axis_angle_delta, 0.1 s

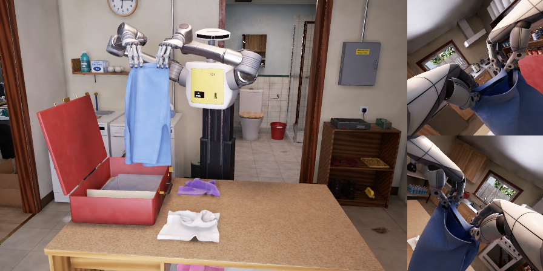R 705 -121 649, 26 27 -93, 73 58 37, 0, tips 19 51 132, 28 64 137, 7 63 137, -12 53 131. L 677 -11 647, 38 -6 -93, -93 2 -38, 0, tips 19 -53 130, 27 -65 136, 7 -64 136, -11 -57 132. Base. Camera 1972 680 729, -90 -34 -27, -36 93 1

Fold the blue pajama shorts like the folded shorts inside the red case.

right position: 0.0 0.0 0.1; rotation: 0.18 -0.51 0.84 0.1; thumb: 0.4 3.4 -2.1; index: -0.8 -2.8 -1.3; middle: -0.1 -1.6 -0.9; ring: 0.0 0.0 0.0
left position: 0.0 0.0 0.0; thumb: 0.3 -2.8 -1.6; index: -0.6 2.6 -1.2; middle: -0.1 1.4 -0.7; ring: 0.0 0.0 0.0
base: 0.0 0.0 0.0
